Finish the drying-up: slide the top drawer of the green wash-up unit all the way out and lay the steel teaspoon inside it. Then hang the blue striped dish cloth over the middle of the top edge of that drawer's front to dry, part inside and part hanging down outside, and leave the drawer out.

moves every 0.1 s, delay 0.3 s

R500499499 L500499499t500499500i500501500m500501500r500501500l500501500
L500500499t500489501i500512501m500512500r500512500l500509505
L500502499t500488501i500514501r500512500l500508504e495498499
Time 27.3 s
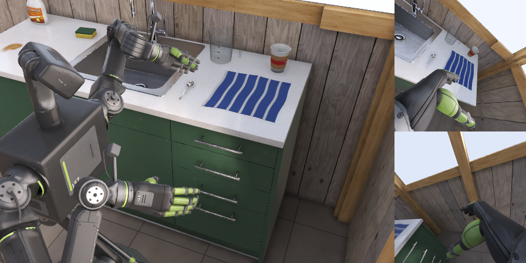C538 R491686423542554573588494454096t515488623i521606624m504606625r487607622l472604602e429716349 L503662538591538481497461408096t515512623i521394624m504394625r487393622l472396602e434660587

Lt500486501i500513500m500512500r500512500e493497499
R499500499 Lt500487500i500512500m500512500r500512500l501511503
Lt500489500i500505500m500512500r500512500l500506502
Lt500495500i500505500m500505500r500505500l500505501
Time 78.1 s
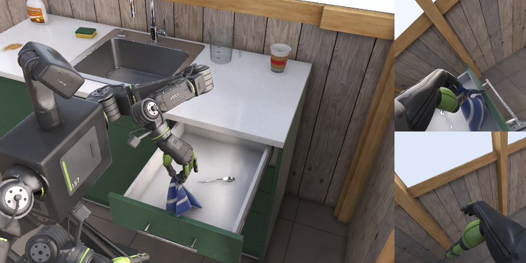C538 R484686359576554536546495411096t515488623i521606624m504606625r487607622l472604602e385711335 L491710453499600494407501536000t519456620i521441625m505459622r488453621l472413610e505674533

L488508474500500499500
L488511474501500499500
L488512474e495491464
L488514475501500500500e492488466
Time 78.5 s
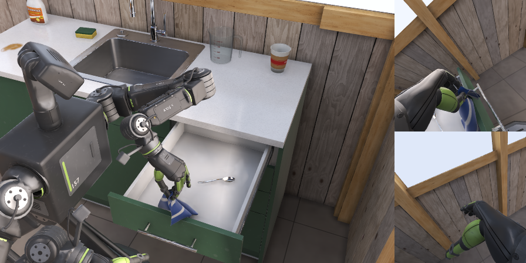C538 R484686359576554536546495411096t515488623i521606624m504606625r487607622l472604602e385711335 L486713440499600494407501536000t519456620i521441625m505459622r488453621l472413610e506669517

L488515477501500499500t498496499i500508497m500501500
L489516478502500499500t498497499
L491519482502500499500i500507497m500500501
L493524486502500499500t497497499
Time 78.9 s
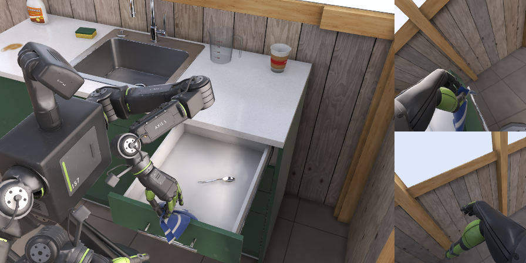C538 R484686359576554536546495411096t515488623i521606624m504606625r487607622l472604602e385711335 L481719428500600496407501536000t519456620i521441625m505459622r488453621l472413610e505666501

L494526489502500499500
L494526491i499507498m500500499
L495526493502500499500
L496526496e496511486
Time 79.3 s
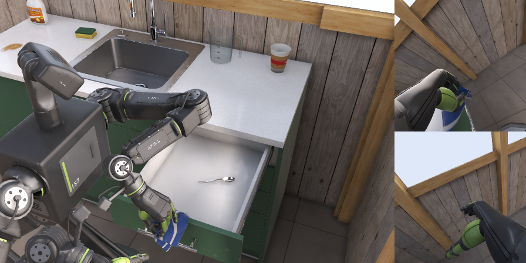C538 R484686359576554536546495411096t515488623i521606624m504606625r487607622l472604602e385711335 L478729420501600500407501536000t520456620i521442624m505459623r488453621l472413610e503670488

L498525500502500499500
L500524503
L500523505502500499500
L500521506
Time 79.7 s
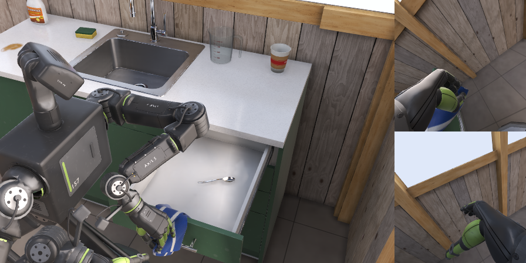C538 R484686359576554536546495411096t515488623i521606624m504606625r487607622l472604602e385711335 L476741417503600503407501536000t519456620i520441625m505459623r488453621l472413610e501676481

L500516505
L500510504501500500500
L500504502
hold
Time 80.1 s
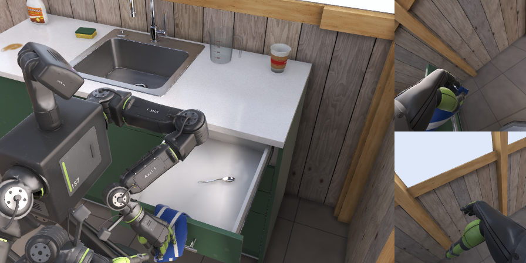C538 R484686359576554536546495411096t515488623i521606624m504606625r487607622l472604602e385711335 L477752419504600506407502536000t519456620i520441625m505459623r488453621l472413610e501683479

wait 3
L499499502
L499499503
hold
hold
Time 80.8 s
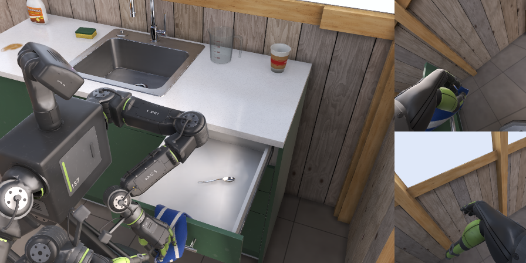C538 R484686359576554536546495411096t515488623i521606624m504606625r487607622l472604602e385711335 L477753419504600507407501536000t519456620i520441625m505459623r488453621l472413610e501684479

hold
Lt497501500i500504498m500496501r499496501l500499500
L500500501t496516504i500490501m499482504r498483503l500497499
Lt496534505i501475501m499459504r498467502l501496499
Lt496538504i500472501m500458502r499466501
Li500479500m500472499r500477499
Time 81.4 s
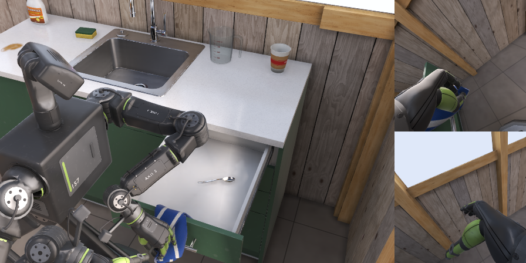C538 R484686359576554536546495411096t515488623i521606624m504606625r487607622l472604602e385711335 L476753419504600507407501536000t519456620i520441625m505458622r487452621l472413610e501684479

Lm500488498r501491498
Li500497500r501495498
Lr501495499l500499500
Lm500499500
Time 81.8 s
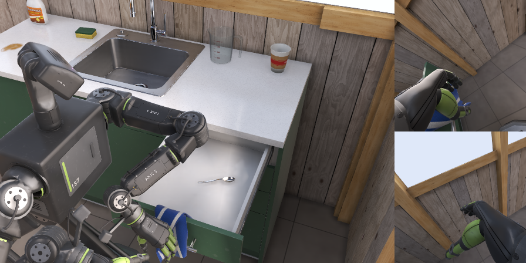C538 R484686359576554536546495411096t515488623i521606624m504606625r487607622l472604602e385711335 L477753419504600507407501536063t515492625i521414626m504415626r486417624l472409609e501684479

hold
L499497500
L498494498
L497490496
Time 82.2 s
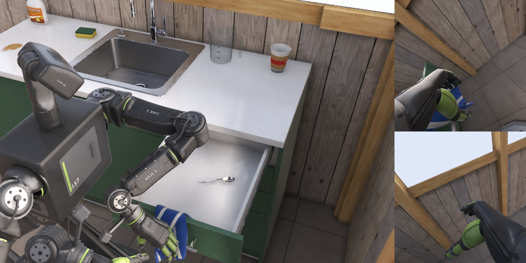C538 R484686359576554536546495411096t515488623i521606624m504606625r487607622l472604602e385711335 L477753419504600507407501536070t515496624i521411626m504411625r487411622l473409609e501684479

L497487494
L496484492e496497493
L496481491499500499500e497500494
L497477490497501499500e497492496
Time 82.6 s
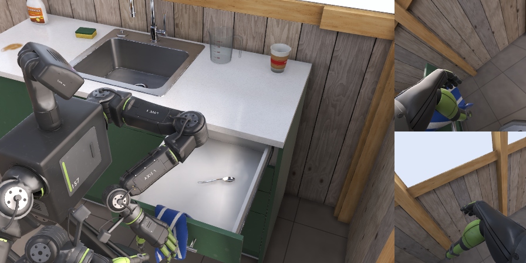C538 R484686359576554536546495411096t515488623i521606624m504606625r487607622l472604602e385711335 L476750418504600507407501536070t515496624i521411626m504411625r487410622l473409609e500682478

L500474490495501499500e498485499
L503467491492501499500e501482506
L506462492488501499500
L508458492485501498500
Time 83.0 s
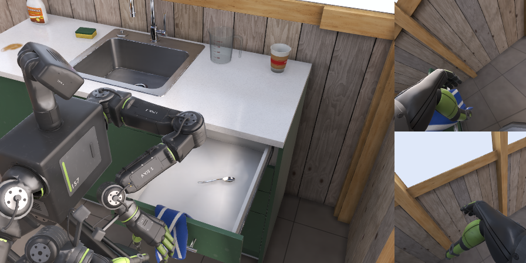C538 R484686359576554536546495411096t515488623i521606624m504606625r487607622l472604602e385711335 L475742413505600504407503537070t515496624i521411626m504411625r487410622l473409609e499679476

L510456492484501497500
L509460492485501497500
L507465493487501498500e503487514
L505475496490501499500
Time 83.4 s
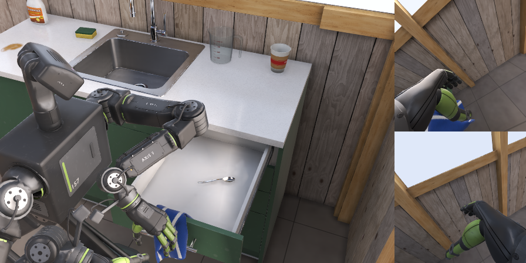C538 R484686359576554536546495411096t515488623i521606624m504606625r487607622l472604602e385711335 L478725408507599485408513536070t515496624i521411626m504411625r487410622l473409609e501672483

L503484498494501499500
L501493500
L500497501499500500500
hold
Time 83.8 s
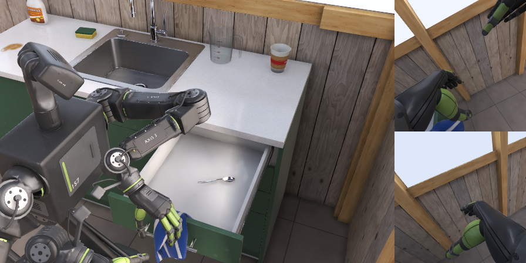C538 R484686359576554536546495411096t515488623i521606624m504606625r487607622l472604602e385711335 L481712405510595469409521535070t515496624i521411626m504411625r487410622l473409609e502668487

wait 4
L499500501
hold
hold
hold
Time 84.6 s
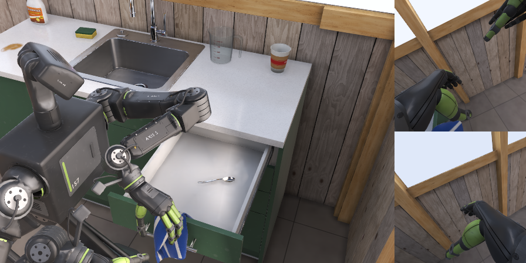C538 R484686359576554536546495411096t515488623i521606624m504606625r487607622l472604602e385711335 L481710404510594467409522535070t515496624i521411626m504411625r487410622l473409609e502668488

hold
hold
hold
hold
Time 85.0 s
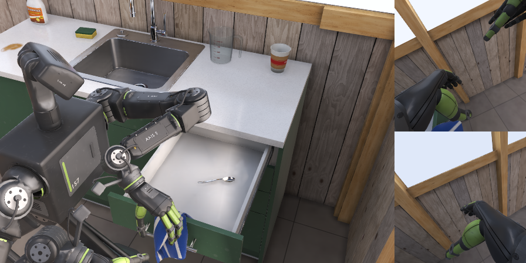C538 R484686359576554536546495411096t515488623i521606624m504606625r487607622l472604602e385711335 L481711404510594467409522535070t515496624i521411626m504411625r487410622l473409609e502668488

hold
hold
hold
hold
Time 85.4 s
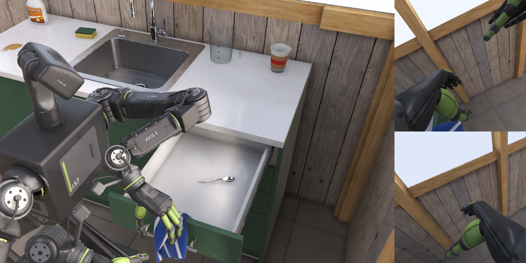C538 R484686359576554536546495411096t515488623i521606624m504606625r487607622l472604602e385711335 L481711404510594467409522535070t515496624i521411626m504411625r487410622l473409609e502668488

done
